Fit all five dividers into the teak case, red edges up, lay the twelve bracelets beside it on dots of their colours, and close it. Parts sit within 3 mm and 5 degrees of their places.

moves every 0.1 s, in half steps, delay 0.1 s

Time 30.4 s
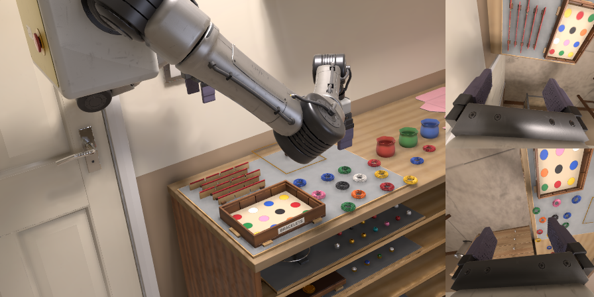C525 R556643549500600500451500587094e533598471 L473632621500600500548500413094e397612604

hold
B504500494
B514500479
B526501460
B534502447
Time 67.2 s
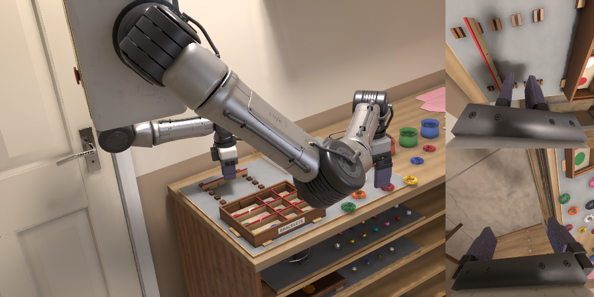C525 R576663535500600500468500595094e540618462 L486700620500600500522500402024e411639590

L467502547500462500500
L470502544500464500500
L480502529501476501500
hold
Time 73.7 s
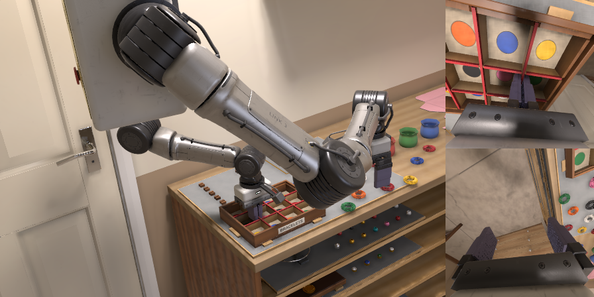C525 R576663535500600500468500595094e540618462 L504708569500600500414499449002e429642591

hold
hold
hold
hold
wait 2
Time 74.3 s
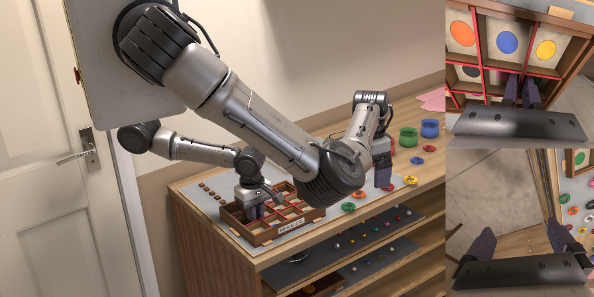C525 R576663535500600500468500595094e540618462 L504709569499600500414499448014e429642591

R463508495498510507460 L499466501
R424518491495520515460 L500432506e487496509
R394526488495524521460 L499416528
R389528488495526524500 L499420552500500500526
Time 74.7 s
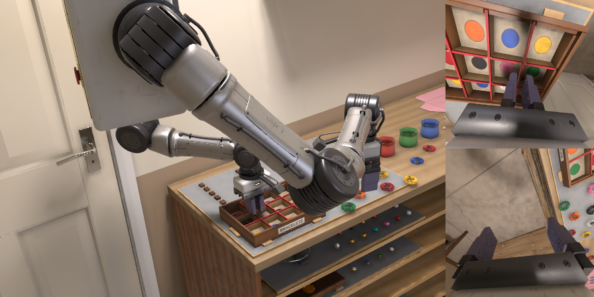C525 R567665534493600498477500597090e537621460 L504700570500600500414500448014e427642592

R389526488496528525460 L502430577
R389526488499528525460 L502440588
R389528485499528525460 L500450584
R389528485499528525460 L501458572
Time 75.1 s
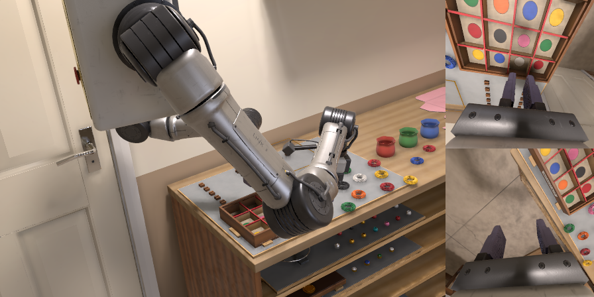C525 R544670531476597500496499600054e525630457 L505686585500600500414500448022e425638602

R390526486500528524500e429534470 L501476543
R393526486503528524500 L501492516
R393526484503528524500
R390528484504528526500
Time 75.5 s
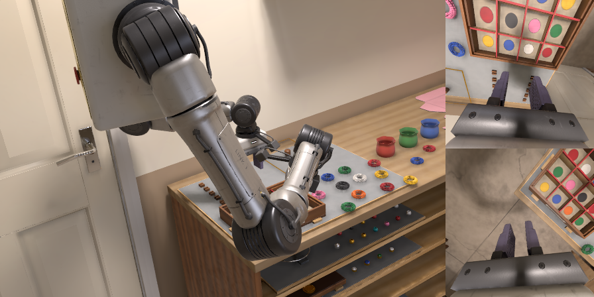C525 R521676528460591507517500599018e510637450 L505682593500600500414500449040e425635609

R392528485506528524500
R393528484507528523500
R393526484509528522500 L500500500
R395526485509526522500
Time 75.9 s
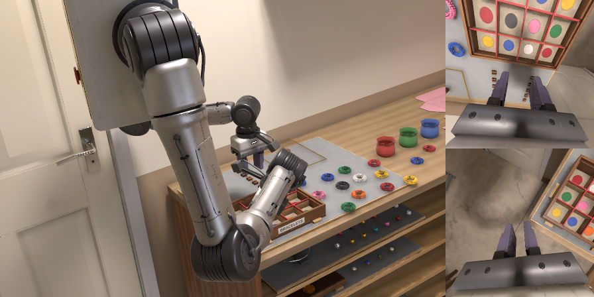C525 R499682525448583520536500593018e491642442 L505682593500600500414500448040e425635609

R403524486510524520500
R416520488509522519500
R449512492505514512500
R482506498
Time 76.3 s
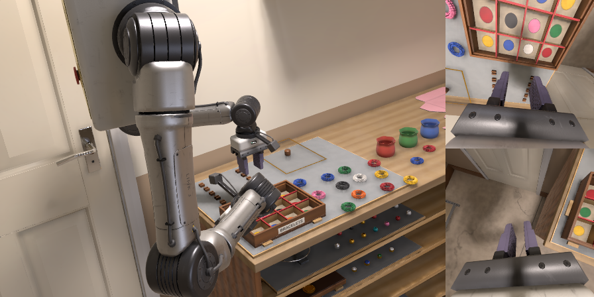C525 R480686522441573535551500586018e472642434 L505682593500600500414500448040e425635609

hold
hold
hold
B504501504
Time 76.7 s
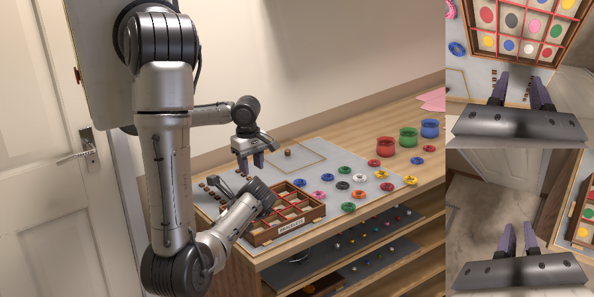C525 R479686522441573535552500585018e470641433 L505682593500600500414500448040e425635609

B513503512
B524505521
B534507529
B543508537
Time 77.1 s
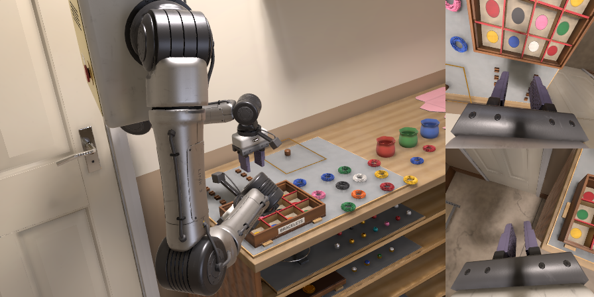C525 R484687526440573533549500587018e476641436 L507682598500600500416500445040e426635611

B551508544
B558507549
B564506553
B568505557
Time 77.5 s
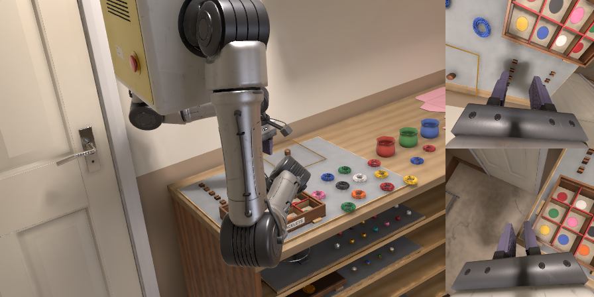C525 R501687542436573525537500593018e503641450 L515682616500600500424500435040e432635618

B571502559
B572498559
B571495559
B568493557
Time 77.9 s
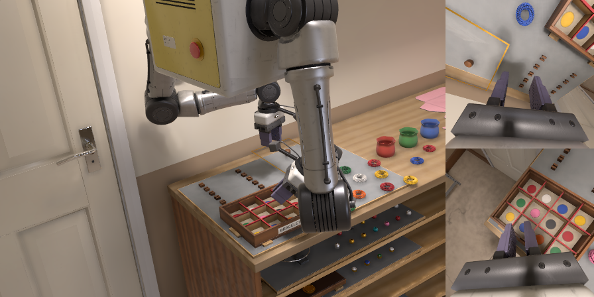C525 R523687562433573514521500598018e539641472 L524682637500600500436500423040e442635625

B564491554
B557490549
B550489544
B541489537
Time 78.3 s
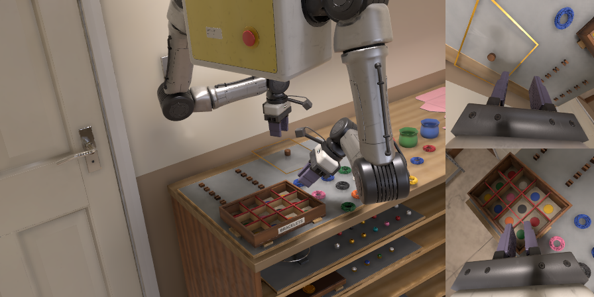C525 R542686579432573504506500600018e572641494 L531682654500600500449500414040e452635630

B532490529
B523492521
B513495512
hold
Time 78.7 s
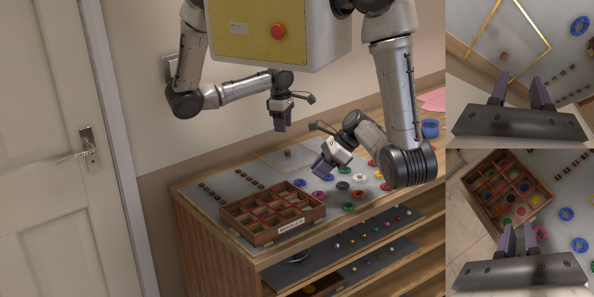C525 R551686588432573498498500600018e590641507 L535682662500600500455500410040e458635632

hold
hold
hold
hold
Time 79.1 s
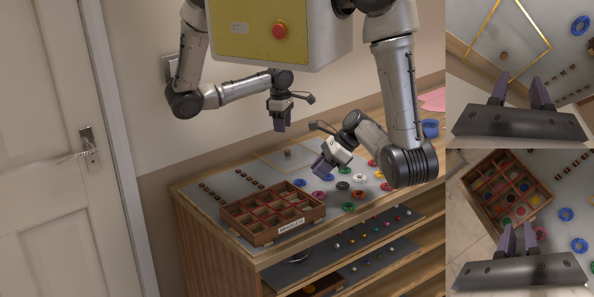C525 R551687588432573498498500600018e591641508 L534682661500600500456500410040e458635632

hold
hold
R499534514500496500500
R499566528500492500500
R498586537500490500500
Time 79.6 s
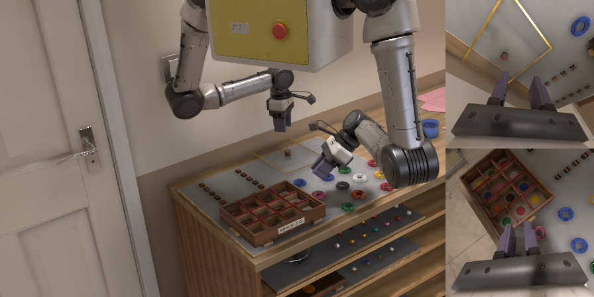C525 R551689588432573497497500600018e591642510 L535682661500600500456500410040e459635632

R498584534501490499500
R499572520
R500554508500498500489
R500532500
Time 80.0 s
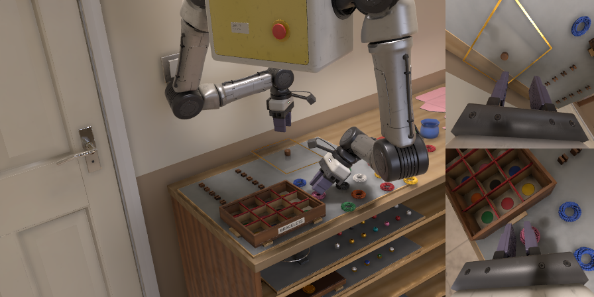C525 R551706595432573493490500600018e590644521 L535682662500600500456500410040e459635632

hold
R501500501501500499500
hold
R500500500
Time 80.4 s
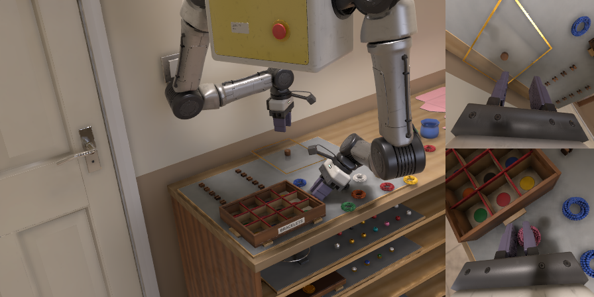C525 R551710595432573493490500600014e589644523 L535682662500600500456500410040e459635632

hold
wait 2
R499464499
R493428495
R468420483494506500500
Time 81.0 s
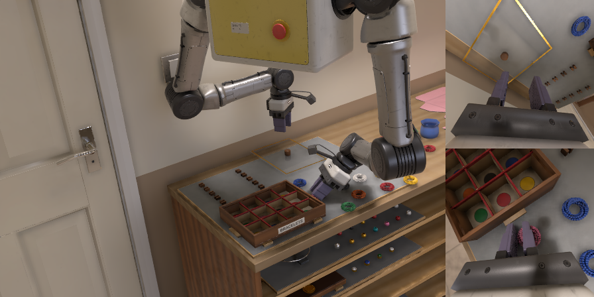C525 R551707595432573493490500600013e590644522 L535682662500600500456500410040e459635632

R441436467489514499500
R413464455483520499500
R403490447483520499500
R401504447482522501500
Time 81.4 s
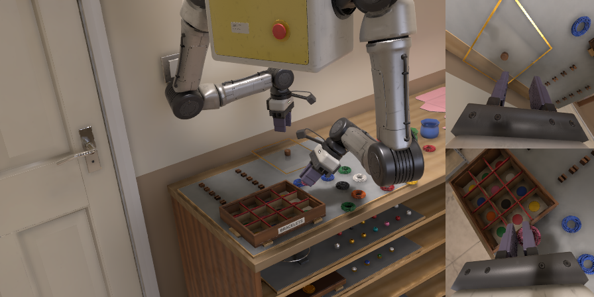C525 R541694590432573494499507600013e584643513 L535682662500600500456500410040e459635632

R403506447483522502500
R403506447483522502500
R408508449483520502500
R420506457484518504500
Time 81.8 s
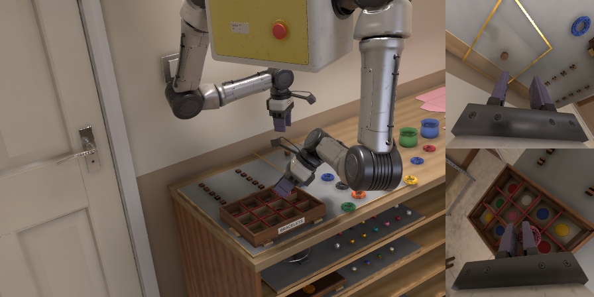C525 R520695579431572496514519597013e569640504 L535682662500600500456500410040e459635632

R436504466490516504500
R464502481494510503500
Re499498496
R500500500
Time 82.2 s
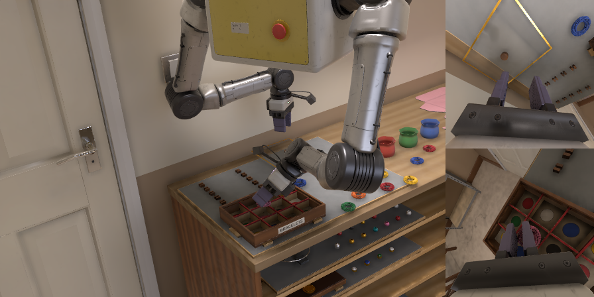C525 R507696571429570497524527593013e559636498 L535682661500600500456500410040e459635632

hold
hold
R500500500
R501512501
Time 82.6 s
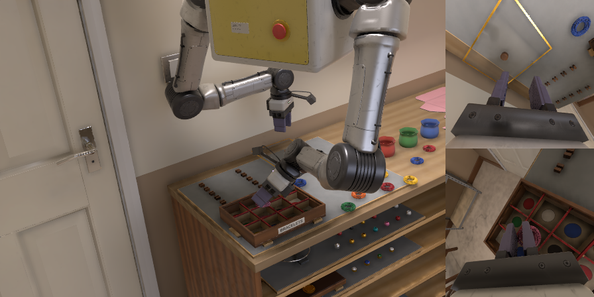C525 R507696571429570497524528593013e560636498 L535682661500600500456500410040e459635632

R501532501
R500542500
R500538500
R500524500500500500510
